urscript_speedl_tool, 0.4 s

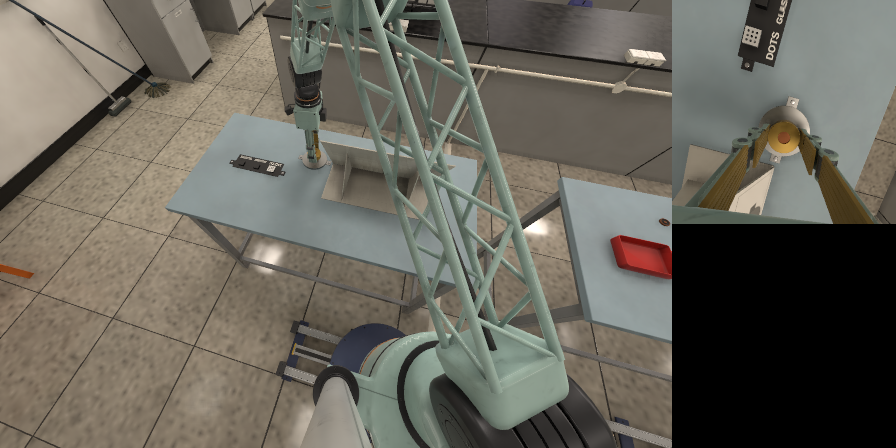R -95 758 762, 0 100 0, 12 0 99, 56. Base. Camera 1629, 0 88 48, 100 0 0

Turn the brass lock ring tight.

speedl(in_tool([0.001, 0.001, 0.001, 0.00, 0.00, 1.45]), a=5)
rq_move(186)
set_base([0.000, 0.000, 0.000])
